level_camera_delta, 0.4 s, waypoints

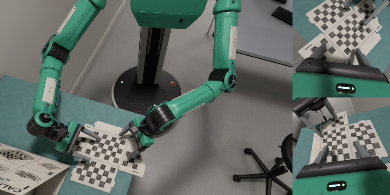R -140 839 292, 81 56 -19, -27 6 -96, 80. L -6 843 310, -58 78 -22, -37 -1 93, 90. Camera 879, 7 84 54, 100 -9 0

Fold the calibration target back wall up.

R501504500501498501500 L498502501500500499500
